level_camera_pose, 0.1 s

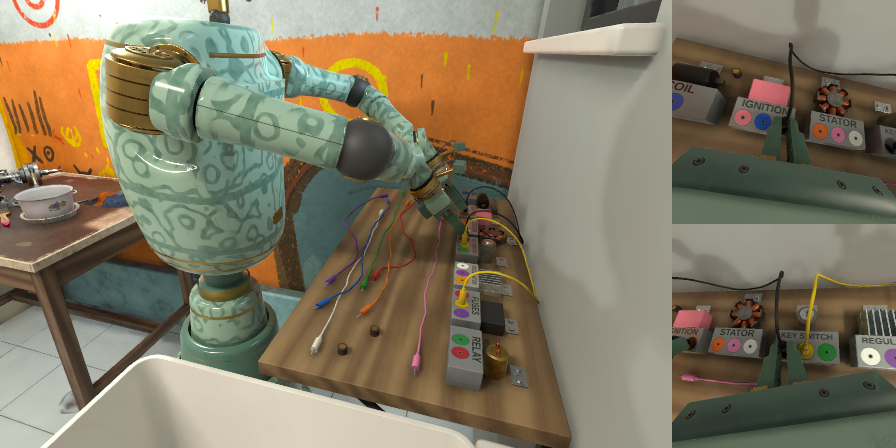R 290 375 823, 67 74 -2, -3 0 -100, 10. L 344 380 995, 63 75 -20, -31 1 -95, 9. Base. Camera 433, 0 40 92, 100 0 0
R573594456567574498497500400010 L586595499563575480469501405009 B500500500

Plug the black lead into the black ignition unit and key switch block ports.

R572597456565576498497500400000 L586598499562576481469501405000
